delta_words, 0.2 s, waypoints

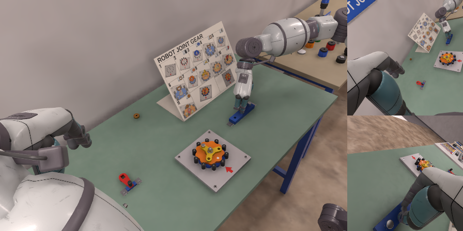R 224 779 813, 0 100 0, -40 0 -92, 3, tips 21 39 153, 24 71 155, 9 55 91. L -196 341 229, 0 100 0, 8 0 -100, 119, tips 21 14 152, 30 -130 154, 6 -130 154. Base. Camera 820, -7 70 71, 100 9 0

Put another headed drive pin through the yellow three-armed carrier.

R up 2 cw 1 close 3t502514496i502488496m500499496 L away 1 tipaway 0t500500500 B500500500
